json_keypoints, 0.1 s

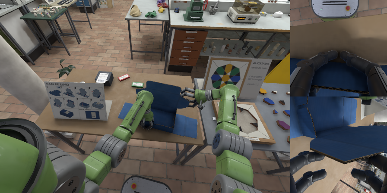R 633 -108 157, 13 78 -61, 3 61 79, 43, tips 18 -30 130, 18 30 130, -18 30 131, -18 -30 130. L 465 90 20, -16 -8 -98, 1 100 -8, 3, tips 18 9 147, 18 -9 147, -18 -9 146, -18 6 145. Base. Camera 101 16 803, 60 14 -78, 22 -97 0
{"right": {"points": [616.6, -202.3, 230.3, 631.9, -127.7, 132.3, 633.6, -89.0, 182.6], "thumb": [18.5, -29.8, 130.3], "index": [18.4, 29.7, 130.3], "middle": [-18.4, 29.8, 130.7], "ring": [-18.4, -29.8, 130.2]}, "left": {"points": [483.4, 99.7, 138.0, 464.7, 101.4, 18.9, 464.5, 78.8, 20.8], "thumb": [18.2, 9.3, 147.0], "index": [18.4, -9.4, 147.1], "middle": [-18.4, -8.5, 146.2], "ring": [-18.4, 6.4, 145.3]}, "base": [0.0, 0.0, 0.000]}

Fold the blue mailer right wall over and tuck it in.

{"right": {"points": [604.9, -200.6, 226.7, 616.3, -123.2, 130.3, 618.4, -85.7, 181.5], "thumb": [18.5, -29.7, 130.3], "index": [18.4, 29.9, 130.2], "middle": [-18.4, 30.1, 130.6], "ring": [-18.4, -29.9, 130.1]}, "left": {"points": [483.4, 99.8, 124.4, 461.7, 102.0, 5.9, 461.6, 78.8, 7.7], "thumb": [18.2, 9.5, 147.1], "index": [18.4, -9.4, 146.8], "middle": [-18.4, -10.9, 149.0], "ring": [-18.4, 16.1, 150.1]}}
